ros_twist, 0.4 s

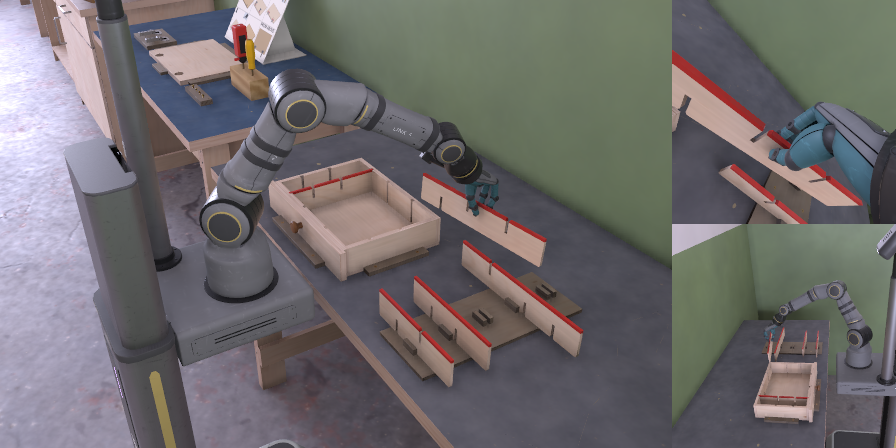R 563 -113 1002, 0 0 -100, 100 0 0, 2, tips 12 30 104, 20 43 106, 5 45 105. Base. Camera -289 -1119 1778, 38 76 -53, 88 -47 -4

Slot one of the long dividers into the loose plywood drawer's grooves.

twist: {linear: {x: -0.004, y: 0.008, z: 0.001}, angular: {x: 0.00, y: 0.00, z: 0.00}}
gripper: {position: 0.000}
thumb: {thumb_x: 0.000, thumb_y: 0.000, thumb_z: 0.000}
index: {index_x: 0.000, index_y: 0.000, index_z: 0.000}
middle: {middle_x: 0.000, middle_y: 0.000, middle_z: 0.000}
cmd_vel: {linear: {x: 0.000, y: 0.000}, angular: {z: 0.000}}
